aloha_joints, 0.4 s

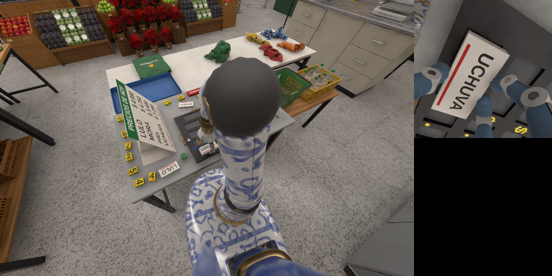R joints -56 10 -55 141 18 30 -24, 359 20 50, 9 2 -100, 98 17 9, 36, tips 0 -47 147, 14 9 150, -13 9 150. Torso joints 509. Base. Camera 7 130 670, 52 -17 -84, -30 -95 0
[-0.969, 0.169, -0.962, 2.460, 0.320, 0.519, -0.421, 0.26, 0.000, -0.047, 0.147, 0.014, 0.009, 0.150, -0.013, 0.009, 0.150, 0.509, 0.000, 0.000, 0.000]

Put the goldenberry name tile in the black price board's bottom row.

[-0.954, 0.177, -0.945, 2.477, 0.344, 0.488, -0.444, 0.15, 0.000, -0.037, 0.146, 0.012, 0.003, 0.149, -0.012, 0.004, 0.148, 0.509, 0.000, 0.000, 0.000]
